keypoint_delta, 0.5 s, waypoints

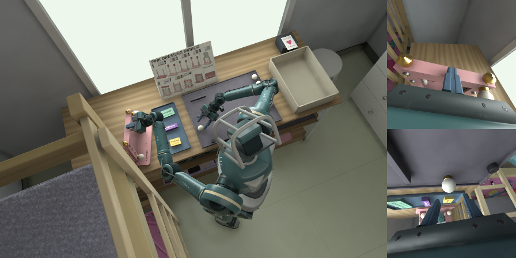R -48 1719 807, -54 71 -45, 64 0 -77, 54. L -459 1514 705, -85 52 0, -1 -2 100, 0. Base. Camera 1800, -5 91 41, 100 6 0

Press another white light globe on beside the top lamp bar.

R488545494501500499501499499 L493520499508513502508513492 B500500500
